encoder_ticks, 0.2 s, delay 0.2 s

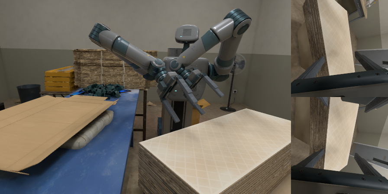R joints -47 138 47 133 44 -35 -4, 608 -111 222, 65 45 -62, 51 34 79, 128. L joints 133 -8 -116 118 98 -95 60, 508 33 224, 56 56 -61, 51 35 79, 128. Torso joints 586. Camera 1285 -273 465, -96 0 -27, -1 100 2
1509,3614,2587,3565,2549,1645,1998,128,3557,1958,730,3386,3161,967,2726,128,586

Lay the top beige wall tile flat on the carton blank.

1507,3614,2587,3564,2548,1644,1998,128,3556,1958,730,3385,3159,967,2727,128,543
